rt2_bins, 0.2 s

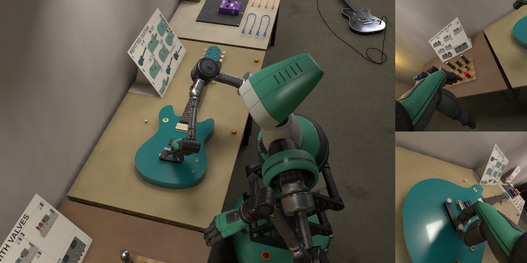R 482 -43 76, 1 -2 -100, 34 -94 2, 8, tips 7 35 123, 25 55 124, 6 62 125, -10 43 56, -22 42 51. L 338 416 257, 0 0 -100, -100 0 0, 96, tips 15 12 123, 21 -106 124, 4 -106 125, -13 -107 122, -28 -104 102. Base. Camera 439 1023 1400, -3 -68 -74, -100 7 -3

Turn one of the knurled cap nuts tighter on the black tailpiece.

0 129 128 128 128 129 199 213 129 125 128 128 132 128 128 131 128 128 128 130 128 127 129 128 128 128 128 128 128 0 128 128 128 128 128 128 128 128 128 128 128 128 128 128 128 128 128 128
